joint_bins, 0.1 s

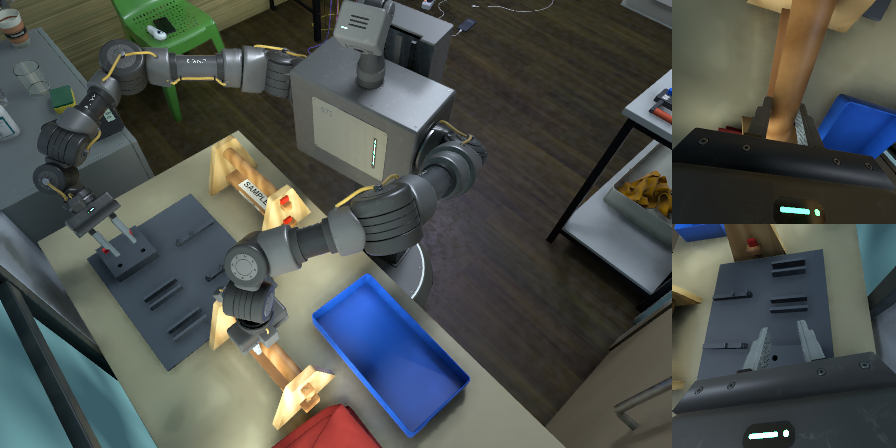R joints 110 43 -124 69 -36 59 -127, 636 -294 923, 2 74 -67, 100 -2 1, 38. L joints 120 5 -129 74 -63 39 -123, 613 132 920, -1 0 -100, -98 18 1, 32. Torso joints 593. Base. Camera 810 467 1880, -45 -34 -83, -60 80 0

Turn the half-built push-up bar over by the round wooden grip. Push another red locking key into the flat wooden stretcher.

127 123 114 111 130 141 118 87 128 128 128 128 128 128 128 53 128 128 128 128
